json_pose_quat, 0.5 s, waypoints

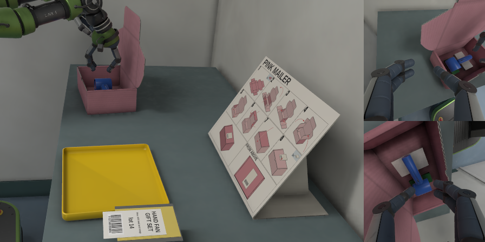R 558 -14 129, -7 25 -97, -95 28 14, 36, tips 0 -27 146, 12 26 147, -12 26 147. L 573 223 187, 63 -38 -68, -48 -88 4, 38, tips 0 28 145, 12 -28 146, -12 -28 146. Base. Camera 312 -1374 584, 35 84 -43, 93 -35 9
{"right": {"position": [0.558, -0.014, 0.129], "rotation": [0.047, -0.585, 0.800, 0.124], "gripper": 0.036, "thumb": [0.000, -0.027, 0.146], "index": [0.012, 0.026, 0.147], "middle": [-0.012, 0.026, 0.147]}, "left": {"position": [0.573, 0.223, 0.187], "rotation": [0.117, 0.889, -0.218, 0.384], "gripper": 0.038, "thumb": [0.000, 0.028, 0.145], "index": [0.012, -0.028, 0.146], "middle": [-0.012, -0.028, 0.146]}, "base": [0.000, 0.000, 0.000]}

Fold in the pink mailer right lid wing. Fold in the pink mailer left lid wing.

{"right": {"position": [0.561, -0.024, 0.139], "rotation": [0.106, -0.373, 0.876, 0.287], "gripper": 0.038, "index": [0.012, 0.027, 0.147], "middle": [-0.012, 0.027, 0.147]}, "left": {"position": [0.654, 0.213, 0.195], "rotation": [0.169, 0.826, -0.318, 0.433], "thumb": [0.000, 0.029, 0.145], "index": [0.012, -0.027, 0.146], "middle": [-0.012, -0.027, 0.146]}}
